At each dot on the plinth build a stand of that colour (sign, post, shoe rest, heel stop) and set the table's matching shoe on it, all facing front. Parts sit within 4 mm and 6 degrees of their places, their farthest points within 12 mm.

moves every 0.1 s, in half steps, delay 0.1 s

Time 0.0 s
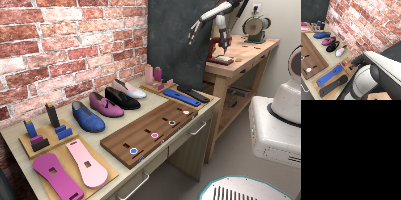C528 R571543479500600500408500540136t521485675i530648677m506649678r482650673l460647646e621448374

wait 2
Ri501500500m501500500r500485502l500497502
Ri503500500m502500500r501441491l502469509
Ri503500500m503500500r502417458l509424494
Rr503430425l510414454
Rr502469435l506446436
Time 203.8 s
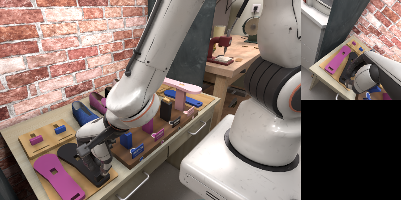C528 R461604341499600500422499562016t521548677i533585678m509586678r486557593l470555584e544452333

Rt500505500i500495500m500496500
Rt500505500i500495500m500496500
Rt500505500i500494500m500496500
Rt500505500i500494500m500495500
Rt500505500i500495500m500495500
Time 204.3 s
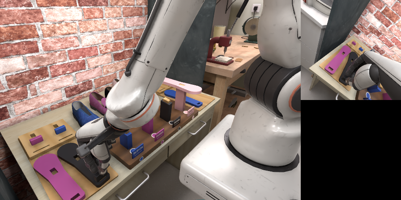C528 R460604341499600500422499562000t522556677i534576678m509579678r486557593l470555585e543452333

Rm500495500
Rt500503499i500497499m500499500
Rt501511496i499494498m500496498r500500498l501501498
R502502502t501519493i498491496m500493496r500500496l501501496
R499506504t502523491i497489495m499490495r500500496
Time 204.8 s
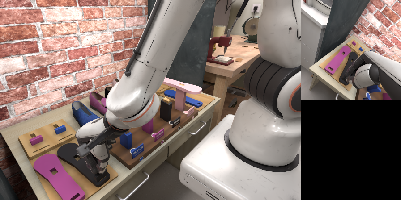C528 R461604341499600500422499562000t522561676i534573678m509574677r486557591l470556583e543452333

R499510504t501514495i498493497m499495497r500500496l501501496
R502510502t501506498i499496499m500498499r500500496l501501496
R504510501t500500499i500499500m500501501r499500496
R504514501i500499500r499501496l500500497
R506518501l499501498
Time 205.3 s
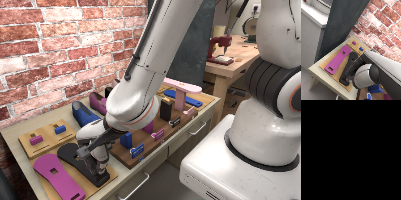C528 R460606341498600500422499562000t521560676i534572678m508573677r486557585l470557577e541453332

R508522502498500498500r500502499l500500499
R508526502t501513496i499497498m500498499r500501501l500500501
R508530500t503524491i497492496m500493496r500501500l501500501
R510534500t504528489i497490496m499491496r500501498l501501499
R500500502500500500500t504528489i496488496r500501497l501501497
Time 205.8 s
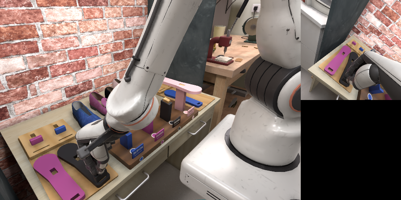C528 R459606341497600499422498563000t520560676i533571677m508572675r486559584l469558576e540453332

Rm500491496r500501497l500501497
Rr499501497l500501498
Rt504525490m500491495r499502498
Rt503520493i498491496m499494497
hold
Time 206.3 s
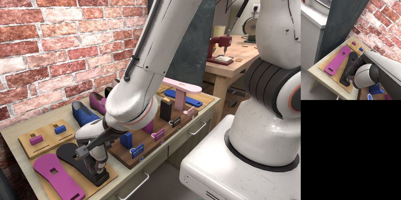C528 R459606342497600499422498563000t521562676i533572678m508572676r485561580l469559573e541453332

Rt503518493i498492496
R502488500t504526489i496486495m499490495
R502466500
R502462500t503519492i497490495m500493496
R502480500t502513495i498493497m501496498r500499501l501499501
Rt503515494i498493496m500495497r500499502l501499502
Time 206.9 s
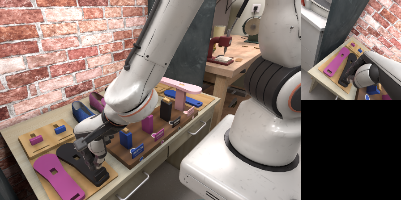C528 R459600341497600499422498563000t521563676i533572678m508573676r485561580l469559573e547451333

Rt503523491i497488495m499491495l501499501
Rt503523490m499490495r500501500
R502500500498500500500t503524490r500500499
R502504502497500495500t502511495i499497498m500498498r500499502l501499502
R501508504495498493500t501491500i501509500m500509501r501495505l501496505
